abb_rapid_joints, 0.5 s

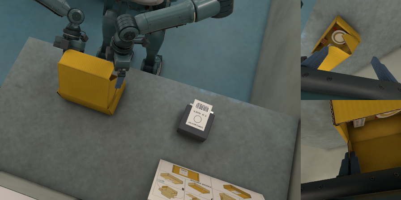R joints 124 25 -130 129 -143 72 122, 500 -108 132, 86 -1 -51, 2 100 0, 2. L joints 130 37 -111 99 -68 71 -5, 499 125 241, 31 -18 -93, 85 49 19, 110. Torso joints 287. Base. Camera 838 361 1080, -31 -10 -95, -30 95 0
T_ROB_R: MoveAbsJ [124.1,25.4,-130.4,128.9,-142.8,72.0,122.2], vmax, fine, tool0;
T_ROB_R: g_MoveTo 2.3;
T_ROB_L: MoveAbsJ [130.2,37.1,-111.4,98.8,-67.7,71.3,-4.6], vmax, fine, tool0;
T_ROB_L: g_MoveTo 109.7;
Set_torso [286.8];
Set_base [0.0,0.0,0.0];

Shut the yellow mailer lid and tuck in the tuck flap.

T_ROB_R: MoveAbsJ [124.0,25.7,-130.4,128.9,-142.6,71.4,122.2], vmax, fine, tool0;
T_ROB_R: g_MoveTo 0.0;
T_ROB_L: MoveAbsJ [125.6,23.6,-109.3,83.6,-60.4,82.2,-23.8], vmax, fine, tool0;
Set_base [0.1,0.0,0.0];
